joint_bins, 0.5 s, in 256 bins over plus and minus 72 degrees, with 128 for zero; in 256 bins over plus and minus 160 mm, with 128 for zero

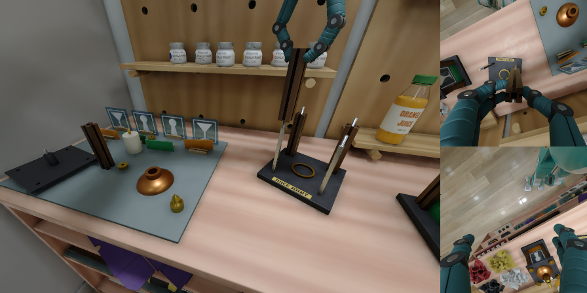R joints 110 108 -74 133 121 -97 -39, 269 -327 386, 0 0 -100, 0 100 0, 126, tips 0 -75 146, 12 74 147, -12 74 147. L joints 102 60 -81 84 -74 89 139, 520 201 308, -1 -4 -100, -4 100 -4, 20, tips 0 20 145, 12 -17 147, -12 -18 146. Torso joints 482. Base. Head 45 32. Camera 172 63 319, 60 60 -53, 71 -71 0

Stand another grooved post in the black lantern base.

128 128 128 128 128 128 128 255 128 128 128 128 128 128 128 128 128 124 128 127 130 126 124 129 10 128 128 128 128 128 128 128 128 128 128 128 128 128 128 128
